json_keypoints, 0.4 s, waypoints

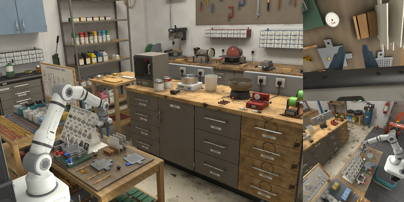R 601 149 168, -2 0 -100, 99 -14 -2, 37. Base. Camera -426 -1359 954, 68 68 -29, 70 -72 -5
{"arm": {"points": [603.3, 148.9, 288.4, 573.0, 152.8, 168.8, 629.9, 145.0, 168.0]}, "base": [0.0, 0.0, 0.000]}

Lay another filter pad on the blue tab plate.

{"arm": {"points": [633.8, 144.4, 281.8, 604.4, 143.9, 162.0, 661.9, 144.0, 161.7]}, "base": [0.1, 0.0, 0.000]}
